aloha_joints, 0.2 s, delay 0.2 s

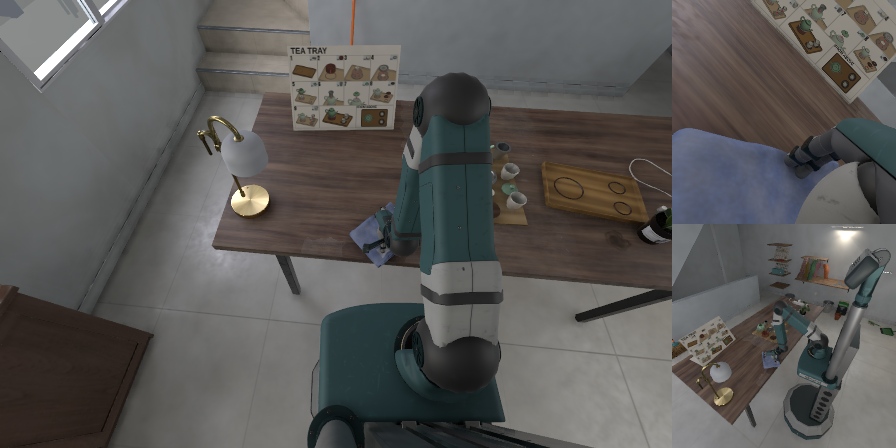R joints -2 52 139 -53 -1, 452 30 25, 10 0 -100, 99 5 10, 96, tips 13 -15 122, 21 106 124, 4 106 126. Torso joints 663. Base. Head 0 60. Camera 6 173 848, 50 0 -87, 0 -100 0
[-0.038, 0.903, 2.425, -0.929, -0.010, 1.00, 0.013, -0.015, 0.122, 0.021, 0.106, 0.124, 0.004, 0.106, 0.126, 0.663, 0.000, 0.000, 0.000, 0.002, 1.047]

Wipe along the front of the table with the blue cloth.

[-0.294, 0.909, 2.351, -0.870, 0.001, 0.94, 0.020, -0.010, 0.124, 0.021, 0.106, 0.124, 0.004, 0.106, 0.125, 0.662, 0.000, 0.000, 0.000, 0.002, 1.046]
